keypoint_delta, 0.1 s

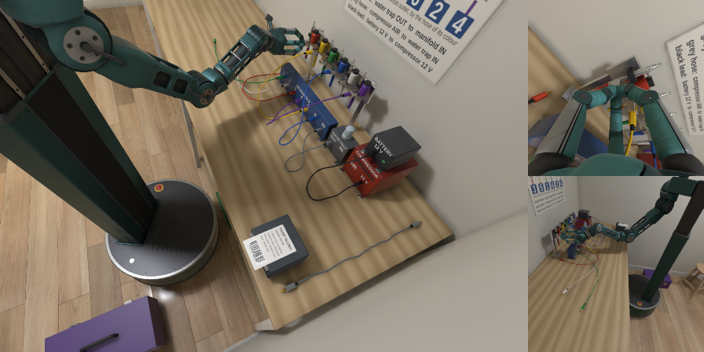R 189 499 958, 90 18 40, 44 -49 -76, 0, tips 0 -5 152, 5 3 151, -5 3 152. Base. Camera 1432, 8 84 54, 100 -9 0

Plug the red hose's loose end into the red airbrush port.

R499501499501499499501499499t500494497i503502497m498502495 B500500500
